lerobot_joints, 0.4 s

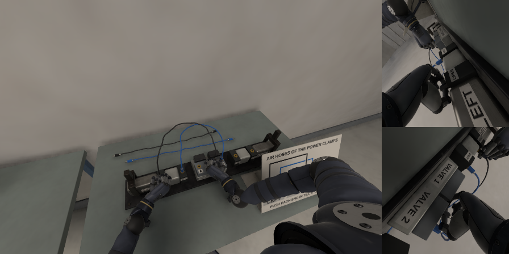R joints 39 51 -108 98 -74 -70 45, 483 -250 106, 92 -39 0, 39 92 -4, 2, tips 19 34 105, 23 58 108, 7 45 62, -10 43 56, -22 42 51. L joints -13 11 -25 94 -47 18 -35, 473 34 102, 100 -6 -7, 5 100 -5, 2, tips 17 -34 106, 18 -58 108, 7 -46 62, -10 -43 56, -22 -42 51. Torso joints 881. Base. Camera 129 -23 745, 68 -19 -71, -27 -96 0
{"right_j1.pos": 38.8, "right_j2.pos": 51.3, "right_j3.pos": -108.3, "right_j4.pos": 98.0, "right_j5.pos": -74.2, "right_j6.pos": -69.8, "right_j7.pos": 45.4, "right_grip.pos": 2, "right_thumb_x.pos": 19.1, "right_thumb_y.pos": 34.3, "right_thumb_z.pos": 105.4, "right_index_x.pos": 22.9, "right_index_y.pos": 57.7, "right_index_z.pos": 107.9, "right_middle_x.pos": 6.7, "right_middle_y.pos": 45.1, "right_middle_z.pos": 62.4, "right_ring_x.pos": -10.5, "right_ring_y.pos": 42.7, "right_ring_z.pos": 55.9, "right_little_x.pos": -21.8, "right_little_y.pos": 41.9, "right_little_z.pos": 50.6, "left_j1.pos": -12.6, "left_j2.pos": 11.4, "left_j3.pos": -25.4, "left_j4.pos": 93.9, "left_j5.pos": -47.2, "left_j6.pos": 17.7, "left_j7.pos": -35.0, "left_grip.pos": 2, "left_thumb_x.pos": 16.8, "left_thumb_y.pos": -34.4, "left_thumb_z.pos": 105.8, "left_index_x.pos": 18.2, "left_index_y.pos": -57.8, "left_index_z.pos": 108.4, "left_middle_x.pos": 6.6, "left_middle_y.pos": -45.5, "left_middle_z.pos": 62.4, "left_ring_x.pos": -10.4, "left_ring_y.pos": -42.8, "left_ring_z.pos": 56.2, "left_little_x.pos": -22.0, "left_little_y.pos": -41.6, "left_little_z.pos": 51.0, "t1.pos": 881.3, "forward.pos": 0.0, "left.pos": 0.0, "turn_left.pos": 0.0}

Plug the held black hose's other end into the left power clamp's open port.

{"right_j1.pos": 38.6, "right_j2.pos": 51.1, "right_j3.pos": -108.4, "right_j4.pos": 97.5, "right_j5.pos": -74.0, "right_j6.pos": -69.5, "right_j7.pos": 45.0, "right_grip.pos": 9, "right_thumb_x.pos": 17.6, "right_thumb_y.pos": 29.4, "right_thumb_z.pos": 106.3, "right_index_x.pos": 19.7, "right_index_y.pos": 62.4, "right_index_z.pos": 107.5, "right_middle_x.pos": 6.7, "right_middle_y.pos": 44.8, "right_middle_z.pos": 63.1, "right_ring_x.pos": -10.7, "right_ring_y.pos": 43.0, "right_ring_z.pos": 55.8, "right_little_x.pos": -21.0, "right_little_y.pos": 41.1, "right_little_z.pos": 51.2, "left_j1.pos": -12.6, "left_j2.pos": 11.2, "left_j3.pos": -25.3, "left_j4.pos": 93.7, "left_j5.pos": -47.1, "left_j6.pos": 18.1, "left_j7.pos": -35.2, "left_grip.pos": 9, "left_thumb_x.pos": 16.9, "left_thumb_y.pos": -29.3, "left_thumb_z.pos": 106.1, "left_index_x.pos": 18.1, "left_index_y.pos": -61.9, "left_index_z.pos": 107.8, "left_middle_x.pos": 6.6, "left_middle_y.pos": -45.6, "left_middle_z.pos": 62.4, "left_ring_x.pos": -10.6, "left_ring_y.pos": -43.1, "left_ring_z.pos": 56.1, "left_little_x.pos": -21.7, "left_little_y.pos": -41.6, "left_little_z.pos": 51.0, "t1.pos": 881.2, "forward.pos": 0.0, "left.pos": 0.0, "turn_left.pos": 0.0}
